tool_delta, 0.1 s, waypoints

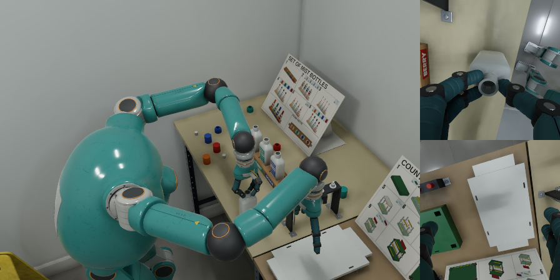R 208 1048 849, 0 100 -1, -17 1 99, 126, tips 0 -75 146, 12 74 147, -12 74 147. L 44 1156 1112, 3 100 1, -88 3 -47, 16, tips 0 17 146, 12 -16 147, -12 -16 147. Base. Camera 2078, -5 63 77, 100 8 0

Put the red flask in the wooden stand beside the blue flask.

R500500500499500500500i500500500m500500500 L500499489500500499485t500492496i500506497m500506497 B500500500
